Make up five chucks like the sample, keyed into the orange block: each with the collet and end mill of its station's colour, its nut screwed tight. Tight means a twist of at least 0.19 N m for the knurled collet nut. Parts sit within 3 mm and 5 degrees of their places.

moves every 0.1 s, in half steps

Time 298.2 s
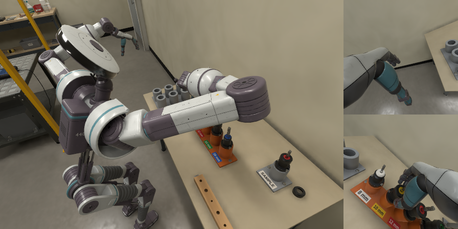C543 R527689474501600498582500557056t521520653i534596655m509596654e550595357 L401647605500600500425500434119t522514652i530370654m506370654e285624536

R502498500502414502500t500501500
R500498500502422502500e491508435
R502500500502430502500
R502500500502440502500
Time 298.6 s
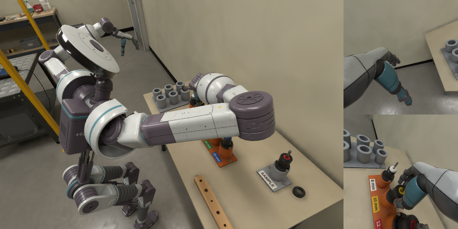C543 R527689474502600499528500596055t522520653i534596655m509596654e548597344 L401647605500600500425500434119t522514652i530370654m506370654e285624536

R502500500500446502500
R502500500500448502500e502518489
R502500502500446502500e510546488
R502500500500444502500e515570491
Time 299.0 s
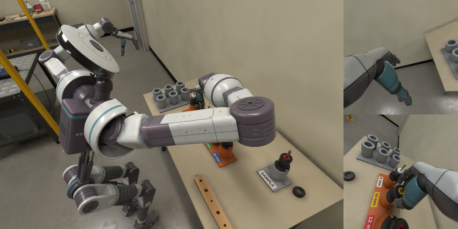C543 R527688474502600500490500599055t522520653i534596655m509596654e548601341 L401647605500600500425500434119t522514652i530370654m506370654e285624537

R502500500500442502500e517582495
R502500500501442504500
R500502500499438504500
R500502500498430502500
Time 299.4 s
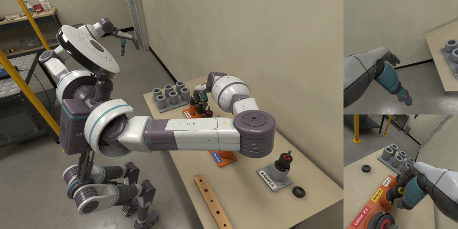C543 R528688474501600501450500586055t522520653i534596655m509596654e552614343 L401647605500600500425500434119t522514652i530370654m506370654e285624537

R498500502498422500500e516530558
R500500502498412500500e515520579
R500502502498398500500
R498504500496388501500e511518614
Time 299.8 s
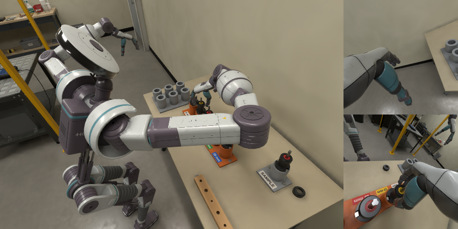C543 R528689474501600501408501540055t522520653i534596655m509596654e555620357 L401647605500600500425500434119t522514652i530370654m506370654e285624537

R498500502496384501500e505504623
R498498502496384499500e498498622
R496498503496384499500e490478621
R496500501494404499500
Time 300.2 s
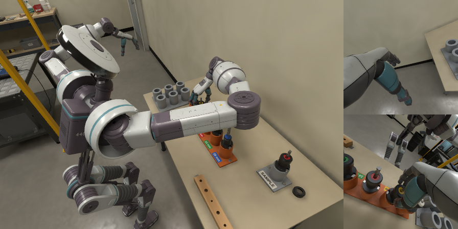C543 R528689474500600502405501469055t522520653i534596655m509596654e555620380 L401647605500600500425500433119t522514652i530370654m506370654e285624537

R498496502496434499500e490484562
R500502498496464499500
R502498500498484498500
hold
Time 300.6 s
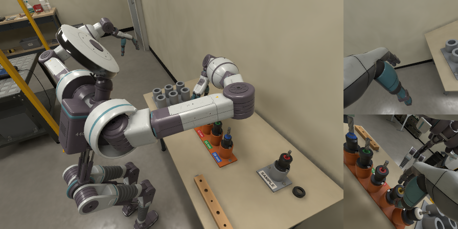C543 R528688474500600501427500432055t522520653i534596655m509596654e553618388 L401647605500600500425500434119t522514652i530370654m506370654e285623536

hold
Ri500499500
R500502500500502498500t500503500i500495500m500496500
R500502500500504498500t500504500i500494500m500495500
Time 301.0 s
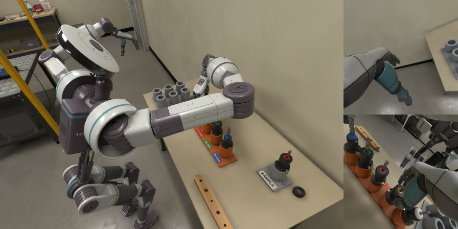C543 R528688475501600500426501432053t522521653i534594655m509595654e553618389 L401647605500600500425500434119t522514652i530370654m506370654e285623536

R500500500500504500500t500504500i500494500m500495500
R500500500500504500500t500504500i500494500m500495500
R500500500500506500500t500499500i500494500m500495500
R500500500500506500500i500499499m500495500
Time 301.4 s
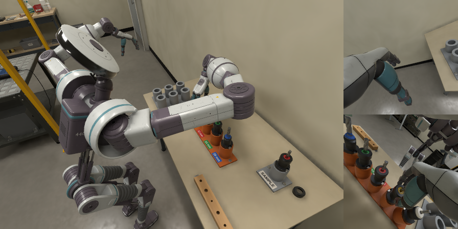C543 R528688474501600500424501435045t521523653i534588655m509589655e554618388 L401647605500600500425500434119t522514652i530370654m506370654e285623536

R500502500500508500500t500506499i499496499m500498499
R502502500500514500500t501519497i499491498m500494498
R502500500500526500500t503530493i498485496m500488495e503500481
R500500500500542500500t503532492i498483496m499486495
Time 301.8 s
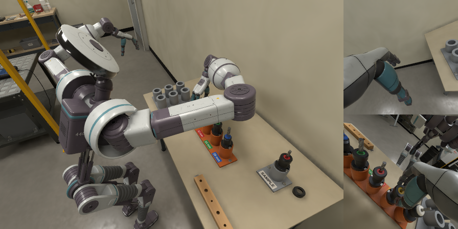C543 R528689474501600500417501444041t521525653i534587655m509587654e554619386 L401647605500600500425500434119t522514652i530370654m506370654e285623536

R500500500502568500500t504532492i498483496m499485495e506498442
R500500500502592502500
R500500498502604502500e505500398
R502500498502608502500e501492388
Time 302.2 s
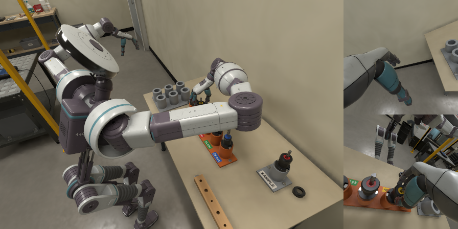C543 R528689474501600499400501500040t520526653i534586655m508587654e555618371 L401647605500600500425500434119t522514652i530370654m506370654e285624536

R502500500504608499500
R502500500504606499500e490486390 Le500502500
R500500498504596501500
R500500498504586501500e483470426
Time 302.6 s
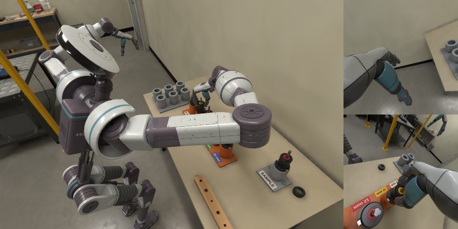C543 R528689475501600499427502569040t520526653i534586655m508587654e553615350 L401647605500600500425500434119t522514652i530370654m506370654e285624536

R500500498504576499500
R500500498504566499500
R500500498502560500500e487464470
R500500498502556500500
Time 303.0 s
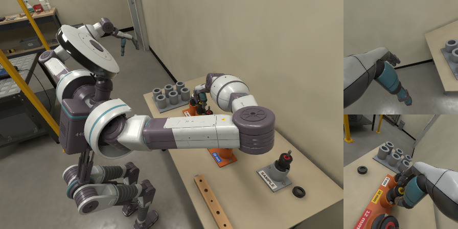C543 R528689474500600500470500595040t520526653i534586655m508587654e550608342 L401647605500600500425500434119t522514652i530370654m506370654e285624537

R498500498502556498500t506531492e493488485
R500500498500558498500e500516488
R500500498500558498500
R500500498502558498500
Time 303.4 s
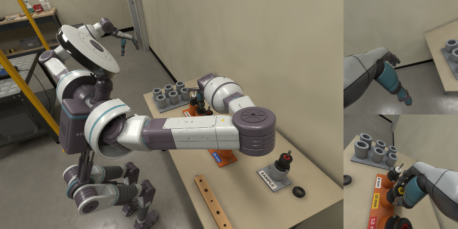C543 R528689474500600499510501599040t521526653i534586655m508587654e550608340 L401647605500600500425500433119t522514652i530370654m506370654e285624537

R498500500502564498500
R498500500500572498500e508494537
R498500500500576498500
R498500500499584496500e511484577
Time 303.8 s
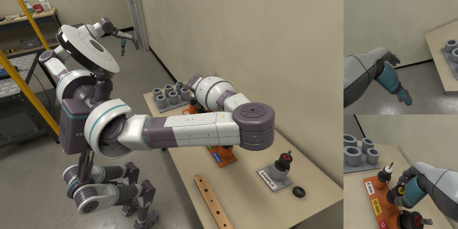C543 R528689474499600500557500582040t521526653i534586655m508587654e551607346 L401647605500600500425500433119t522514652i530370654m506370654e285624537

R498498500499592496500
R496498501499584496500e507482602
R496498503497568496500
R498498500497552496500t508531492e499484577
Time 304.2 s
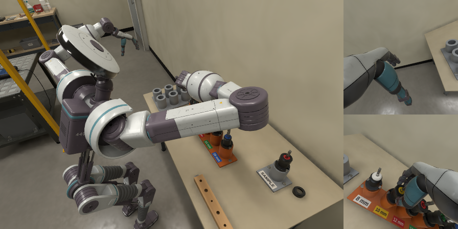C543 R528689474500600501593500537040t518526653i535586655m508588654e553605363 L401647606500600500425500434119t522514652i530370654m506370654e285624537

R498498500498542498500
R498498500498534498500
R498498500498528498500t512531492i496483496
R498498500498524498500
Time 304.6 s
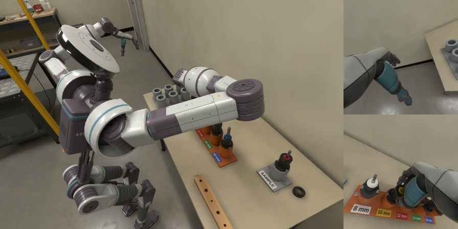C543 R528689475500600501599499513039t517527653i535586655m508588654e553604373 L401647605500600500425500433119t522514652i530370654m506370654e285624537

R498498500498522498500e499494529
R498498498498516500500
hold
Rt514531492i497484495m500483494
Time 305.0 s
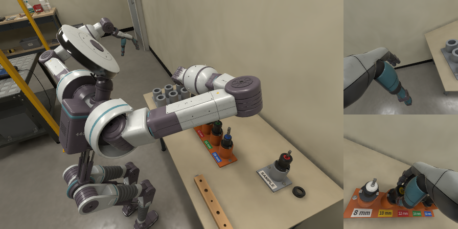C543 R528689475500600501600500504039t517527653i535585655m509588655e552604376 L401647606500600500425500434119t522514652i530370654m506370654e285624537

hold
Rt513526493i497486496m499485495
Rt505511498i498494499m499494498
R499496496t499500500i499500500m499500500
Rt500499500i499501500
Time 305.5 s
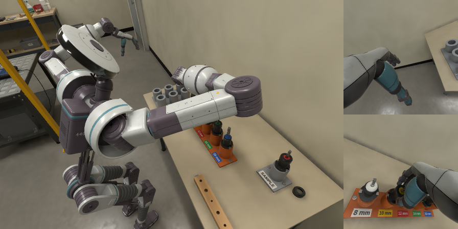C543 R528689475500600500600500504042t516526653i535586655m508590655e552603376 L401647606500600500425500434119t522514652i530370654m506370654e285624537

R499494496m500501500
R498474498t500499500i499500500
R498450498t500498500i500501500m500502500e493472493
R500428498t501495500i500506499m500505500e489458486
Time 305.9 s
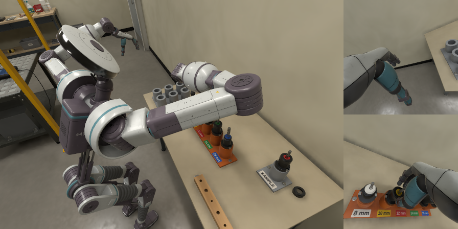C543 R528682474500600500600500503045t517524653i535588655m508591655e552601375 L401647605500600500425500434119t522514652i530370654m506370654e285624537

R498418500t503493500i500510499m500508500e489456484
R490426502500482500500t504491500i499512499m501510499
R476446502500460500500t503491500i499510500m501510499
R460476501500442500500t502494500m500506500
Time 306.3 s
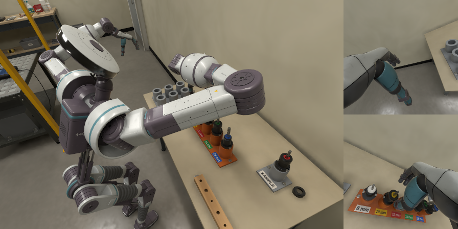C543 R525669475501600500599499516066t520515653i534601654m509602654e550594369 L401647606500600500425500434119t522514652i530370654m506370654e285624537

R443504499500432500500m500501500e502510453
R431526501500426500500e505522459
R428536504500426502500m500499500e506526463
R426542504500426502500e507532468
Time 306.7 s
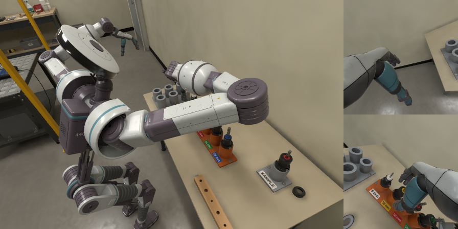C543 R510673475501600499574500567071t521512653i534603655m509603654e551597362 L401647605500600500425500434119t522514652i530370654m506370654e285624537

R423546503500426502500e508536474
R421548501500426502500t500501500e509540480
R421550501501426504500e508538487
R421552503501426504500e509534494
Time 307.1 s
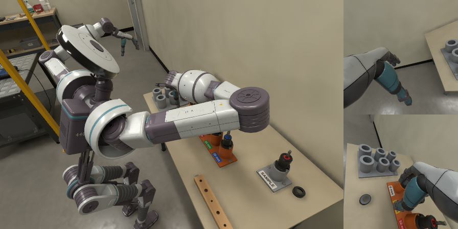C543 R494683476502600499529500596070t521513653i534603655m509603654e552604359 L401647605500600500425500434119t522514652i530370654m506370654e285624537

R423554503501426504500e507532507
R425558502501426504500e507526517
R429562502501426504500e505520530
R438568502501426504500e505518540
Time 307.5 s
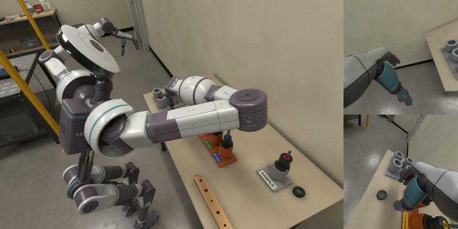C543 R479695476502600499476501597070t521513653i534603655m509603654e553608364 L401647605500600500425500433119t522514652i530370654m506370654e285624537

R446574503501426504500e503512552
R460576503500434502500e503510554
R476574502500446502500e501514553 Le500492498
R488554500500466502500e498512539
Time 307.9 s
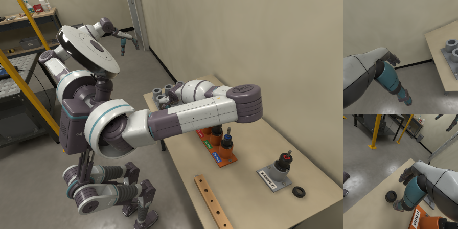C543 R472710477501600500437501578070t521513653i534603655m509603654e554611375 L401647606500600500425500433119t522514652i530370654m506370654e285624537

R496528499500484502500e501506516
hold
hold
hold
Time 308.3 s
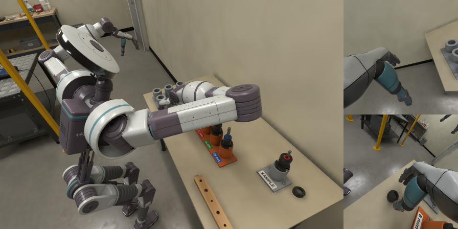C543 R471712477501600501434500575070t521513653i534603655m509603654e554611377 L401647605500600500425500434119t522514652i530370654m506370654e285623536

hold
R502520500498498500500t500502500i500499500m500499500
R502538498498498502500t500505500i500495500m500496500
R499550496t500506500m500495500
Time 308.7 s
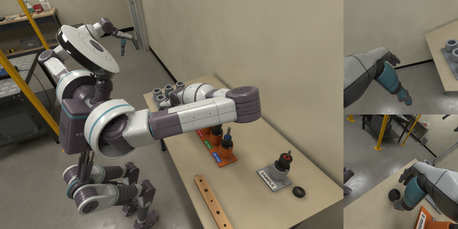C543 R471717476500600500434500575064t521516653i534600655m509601654e554614378 L401647605500600500425500434119t522514652i530370654m506370654e285623536

R500552498i500495500m500495500
R500550498t500500501i500499500m501500500e502532512
R500544500t500507500i500496500m500497500e502522512
R500526500t500501500i500499500m500499500e499518508
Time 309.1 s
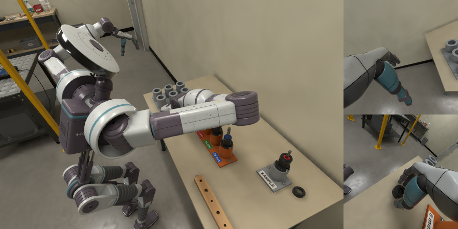C543 R471727476500600500434500575055t521521653i534596655m509597654e555621380 L401647605500600500425500433119t522514652i530370654m506370654e285623536

R498514500t500502500i500498500m500498500e501510504
Rt500499500m500499500e502502498
R500500500
hold
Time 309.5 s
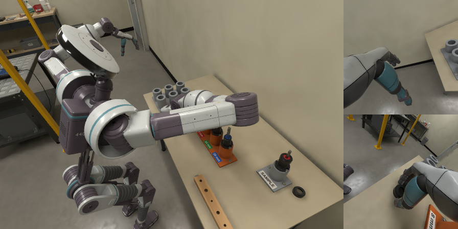C543 R471727476500600500434500575055t521521653i534595655m509596654e555622380 L401647605500600500425500434119t522514652i530370654m506370654e285623536

hold
R500500500t500501500i500498500m500499500
Rt500505500i500495500m500495500
Ri500495500
Rt500504500i500495500m500495500
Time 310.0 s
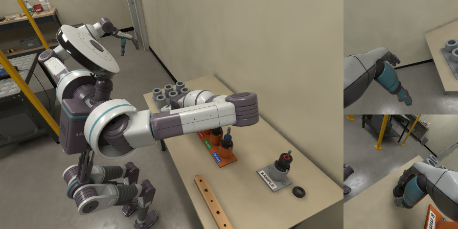C543 R471727476500600500434500575046t522524653i533590655m509591654e555622380 L401647605500600500425500434119t522514652i530370654m506370654e285623536

Rt500504500i500495500m500495500
Rt500499500i500495500m500495500
Rt500505499i500497499m500498499
Rt501518496i499493498m499494497
Rt503531492i499488497m499489496
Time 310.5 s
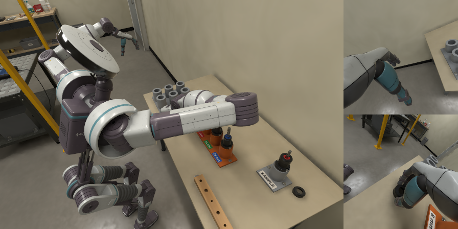C543 R471727476500600500434500575042t521525653i534588654m509589654e555622380 L401647605500600500425500434119t522514652i530370654m506370654e285623536

Rt503532492i498486497m499487496
Rt503531492i498484497m500485496
Ri498484496
R500494500
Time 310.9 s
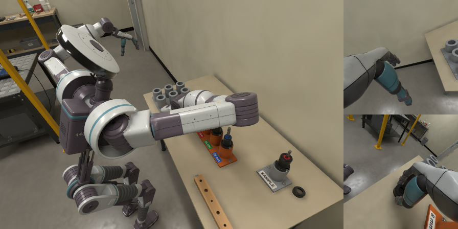C543 R471727476500600500434500575040t521527653i534587655m509589654e555622380 L401647605500600500425500434119t522514652i530370654m506370654e285623536

R500472500500490500500
R502448502500480500500
R505432503500468498500e499472492
R507426503498460500500e504516477
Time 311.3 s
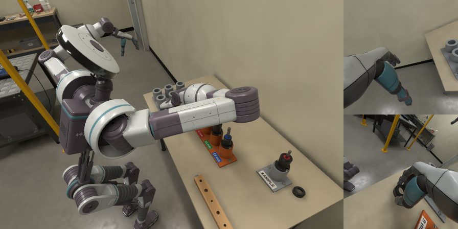C543 R472717477501600500422501563040t521527653i534587654m509589654e554616380 L401647605500600500425500434119t522514652i530370654m506370654e285623536

R511422504498454500500e504536485
R524410510498442500500e502528502
R533402515498428500500e499518529
R542400521498422502500e496502547
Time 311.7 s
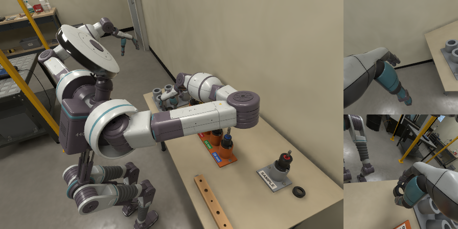C543 R476700478501600500405501530040t521527653i534587654m509589654e555621379 L401647605500600500425500434119t522514652i530370654m506370654e285623536

R549410524496420503500e490490571
R560418530496420501500e487482579
R568428533496420499500e482482588
R575438534496420499500e478482589
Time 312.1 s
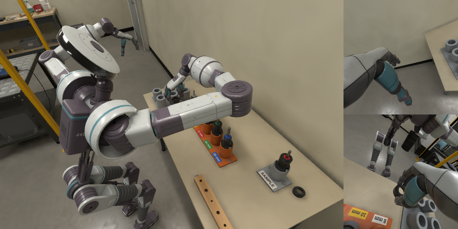C543 R490681485500600500406500466040t521527653i534587654m509589654e553619393 L401647605500600500425500434119t522514652i530370654m506370654e285624536

R581442537497420496500e472460588
R582450539497420496500e472460584
R582456539497420496500e467462581
R579464537497420496500e461434569
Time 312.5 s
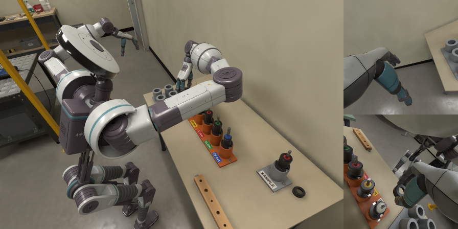C543 R507672492499600500440500420040t521527653i534587654m509589654e547613409 L401647605500600500425500433119t522514652i530370654m506370654e285623536

R575470534499422496500e451396561
R559488527499430494500e453404548
R544504519501442494500e466440536
R524512510499464496500e483478519
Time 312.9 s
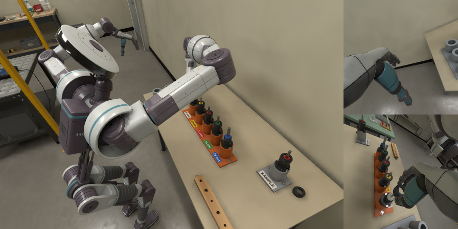C543 R518670497500600500482500402040t521527653i534587654m509589654e539597419 L401647605500600500425500433119t522514652i530370654m506370654e285623536

R511508504499484496500
R504504499
hold
hold
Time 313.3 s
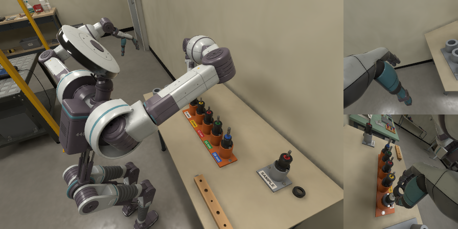C543 R519671497502600500485500401040t521527653i534587654m509589654e539596420 L401647605500600500425500434119t522514652i530370654m506370654e285623536

hold
R500524500
R502548500502500502500e507526505
R502560500e507528505
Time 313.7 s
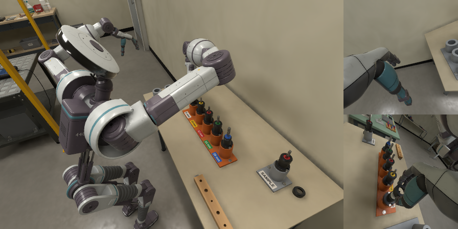C543 R519677497501600501485501401040t521527653i534587654m509589654e539599421 L401647605500600500425500434119t522514652i530370654m506370654e285623536

R502554498e507526503
R500544498500500500500e503520506
R500534498
R498524500
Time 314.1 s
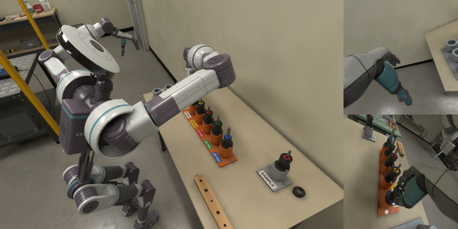C543 R519686497501600500485501401040t521527653i534587654m509589654e540604421 L401647605500600500425500434119t522514652i530370654m506370654e285623536

R498518500500502502500
R500508500500508502500
R500504498500516500500
R500504498500534500500e506504489
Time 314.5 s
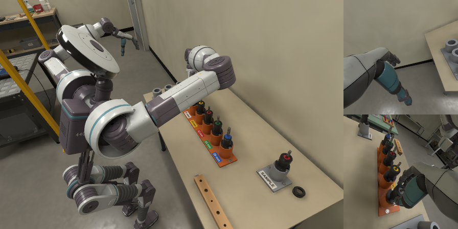C543 R519688497501600501477501403040t521527653i534587654m509588654e541606421 L401647605500600500425500434119t522514652i530370654m506370654e285623536

R500504498500554500500
R500504498500580502500e519514468
R500504498500600502500e527514445
R500504498502612502500e532506426
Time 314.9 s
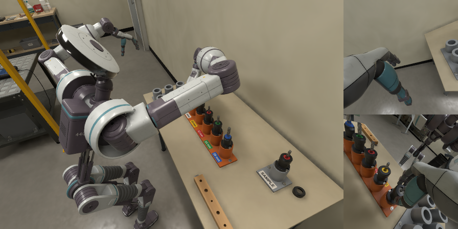C543 R519688497501600500426501433040t521527653i534587654m509588654e544607415 L401647605500600500425500434119t522514652i530370654m506370654e285623536

R502504498502616502500
R502504498502616502500e533498395
R502504500502614502500e526488392
R502504500502614502500t505531491e520476387
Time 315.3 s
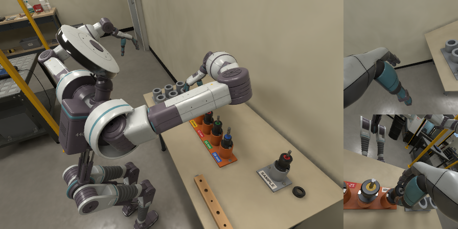C543 R519688497502600499400502509040t521527653i534587654m509588654e550606396 L401647605500600500425500434119t522514652i530370654m506370654e285623536

R502502500502614502500e512466389
R502502500504610501500e500450403
R502502500504604501500e485426425
R502502500504592501500e472408456
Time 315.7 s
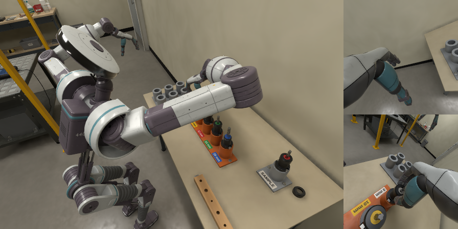C543 R519688497501600499429501571040t523527653i534587654m509588654e550595378 L401647605500600500425500434119t522514652i530370654m506370654e285623536

R500502500502580500500e456386491
R498504500502572500500e432360528
R500504500502560500500e424366545
R502502498502544498500t502532491e448418531
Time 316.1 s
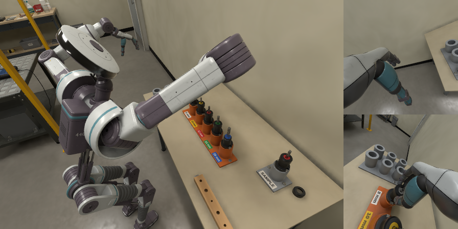C543 R519688497500600500474500597040t523527653i534587654m509588654e538570381 L401647605500600500425500434119t522514652i530370654m506370654e285623536

R502502498500532498500e476464512
R502502498500526500500e489484506
R502502500500526500500e491488506
R502502500500526498500e493492505
